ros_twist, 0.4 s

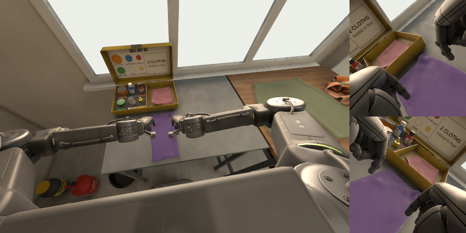R 397 -51 68, -2 15 -99, 99 15 0, 25, tips 13 13 104, 13 66 105, 6 36 63, -8 34 55, -18 33 50. L 410 59 68, -3 -15 -99, -97 25 -1, 25, tips 12 -13 104, 12 -66 105, 6 -36 62, -8 -34 56, -18 -33 50. Base. Head -9 56. Camera 123 -10 595, 55 -8 -83, -15 -99 0

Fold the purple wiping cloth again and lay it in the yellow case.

right_twist: {linear: {x: 0.003, y: -0.001, z: 0.000}, angular: {x: 0.01, y: -0.01, z: -0.04}}
right_gripper: {position: 0.026}
right_thumb: {thumb_x: 0.000, thumb_y: 0.000, thumb_z: 0.000}
right_index: {index_x: 0.000, index_y: 0.000, index_z: 0.000}
right_middle: {middle_x: 0.000, middle_y: 0.000, middle_z: 0.000}
right_ring: {ring_x: 0.000, ring_y: 0.000, ring_z: 0.000}
right_little: {little_x: 0.000, little_y: 0.000, little_z: 0.000}
left_twist: {linear: {x: -0.001, y: 0.004, z: 0.000}, angular: {x: -0.01, y: 0.00, z: 0.03}}
left_gripper: {position: 0.025}
left_thumb: {thumb_x: 0.000, thumb_y: 0.000, thumb_z: 0.000}
left_index: {index_x: 0.000, index_y: 0.000, index_z: 0.000}
left_middle: {middle_x: 0.000, middle_y: 0.000, middle_z: 0.000}
left_ring: {ring_x: 0.000, ring_y: 0.000, ring_z: 0.000}
left_little: {little_x: 0.000, little_y: 0.000, little_z: 0.000}
cmd_vel: {linear: {x: 0.000, y: 0.000}, angular: {z: 0.000}}
head: {pan: 0.00, tilt: 0.00}
